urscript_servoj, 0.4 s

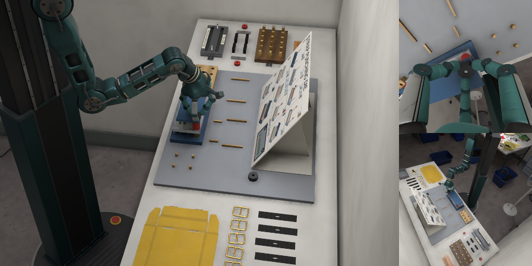R joints -52 3 112 7 -76 170, 302 302 128, 0 0 -100, -46 -89 0, 28, tips 0 -20 150, 19 11 151, -21 12 152. Torso joints 842. Base. Camera 1226 -784 1358, -47 56 -68, 77 63 -2
servoj([-0.9062, 0.0574, 1.9604, 0.1206, -1.3315, 2.9672])
rq_move(207)
set_thumb([0.000, -0.020, 0.150])
set_index([0.019, 0.011, 0.151])
set_middle([-0.021, 0.012, 0.152])
set_torso([0.842])
set_base([0.000, 0.000, 0.0000])

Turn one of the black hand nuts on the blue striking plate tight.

servoj([-0.8157, 0.0942, 1.9151, 0.4495, -1.4674, 2.4754])
rq_move(208)
set_index([0.018, 0.010, 0.150])
set_middle([-0.021, 0.011, 0.152])
set_base([0.000, 0.000, -0.0001])
